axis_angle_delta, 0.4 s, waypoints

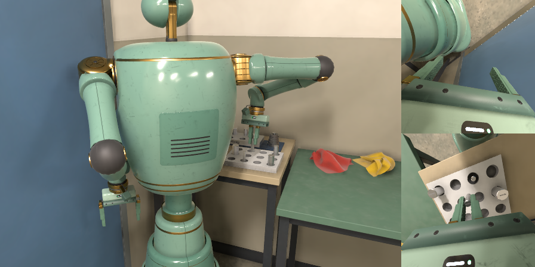R 194 -388 951, -14 14 -98, 73 69 0, 13. L 33 205 774, 0 0 -100, 0 100 0, 110. Base. Camera -1053 256 1448, 90 -29 -31, -31 -95 0

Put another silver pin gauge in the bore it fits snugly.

right position: 14.9 -0.3 1.2; rotation: -0.09 -0.05 -0.99 2.0; gripper: 0.0
left position: 0.0 0.0 0.0
base: 0.0 0.0 0.0
